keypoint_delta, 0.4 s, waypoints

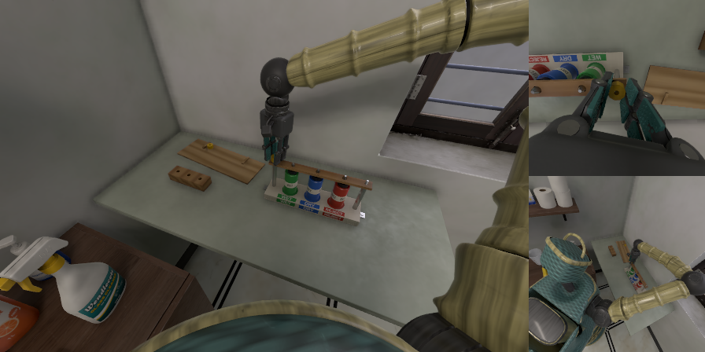R 34 402 520, 0 100 0, -77 0 64, 24. Base. Head -13 44. Camera 1464, 0 69 73, 100 0 0

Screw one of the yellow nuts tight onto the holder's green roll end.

R500502501469501490532500512 B500500500
